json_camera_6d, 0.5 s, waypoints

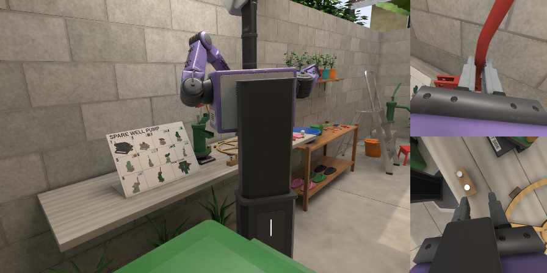R 205 -11 1399, -42 91 2, -38 -19 91, 36. L -13 -246 1402, -92 9 38, 37 -15 92, 16. Base. Camera 1282, -5 -97 -23
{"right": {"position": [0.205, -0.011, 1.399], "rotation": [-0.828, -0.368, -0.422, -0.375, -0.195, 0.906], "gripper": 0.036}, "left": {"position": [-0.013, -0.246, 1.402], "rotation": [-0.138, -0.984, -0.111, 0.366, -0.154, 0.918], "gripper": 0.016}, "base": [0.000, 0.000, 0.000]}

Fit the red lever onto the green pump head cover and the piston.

{"right": {"position": [0.205, -0.011, 1.399], "rotation": [-0.828, -0.369, -0.422, -0.375, -0.195, 0.906], "gripper": 0.036}, "left": {"position": [0.034, -0.214, 1.442], "rotation": [0.045, -0.981, -0.188, 0.723, -0.098, 0.684], "gripper": 0.000}, "base": [0.000, 0.000, 0.000]}
